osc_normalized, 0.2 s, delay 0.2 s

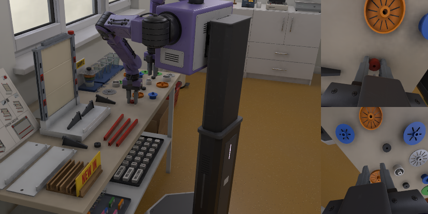R 444 -260 863, 1 0 -100, 100 0 1, 27. L 420 -51 772, 0 0 -100, -94 -34 0, 27. Base. Camera -675 1284 1521, 52 -75 -41, -82 -58 3

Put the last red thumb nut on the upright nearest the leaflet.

[0.000, 0.000, 0.000, 0.000, 0.000, 0.000, 0.43, 0.000, 0.000, 0.163, 0.003, -0.010, 0.000, 0.64, 0.000, 0.000, 0.000]
